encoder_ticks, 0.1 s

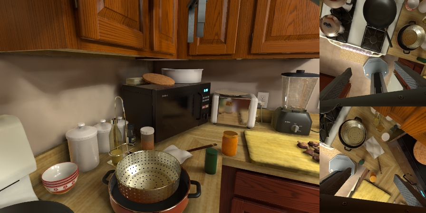R joints 116 0 72 95 61 103 77, 411 -595 523, 0 0 -100, 0 -100 0, 128. L joints 127 14 -93 88 -54 97 -104, 523 -8 548, 0 0 -100, 0 -100 0, 128. Torso joints 891. Camera 579 78 421, -5 -97 -25, -100 5 0
3372,2049,2871,3133,2747,3222,2924,128,3497,2202,990,3047,1434,3152,860,128,891

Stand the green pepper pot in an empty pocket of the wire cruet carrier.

3372,2049,2871,3133,2747,3223,2925,88,3497,2201,990,3046,1434,3153,860,128,891
